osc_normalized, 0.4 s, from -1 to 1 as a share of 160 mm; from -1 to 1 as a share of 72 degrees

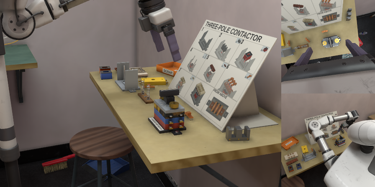R 476 -467 217, 32 -11 -94, -36 -93 -1, 110. Base. Camera -180 -1173 424, 59 74 -32, 78 -62 0

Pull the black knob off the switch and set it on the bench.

[-0.023, -0.061, -0.111, -0.002, -0.001, -0.003, -1.00, 0.000, 0.000, 0.000]
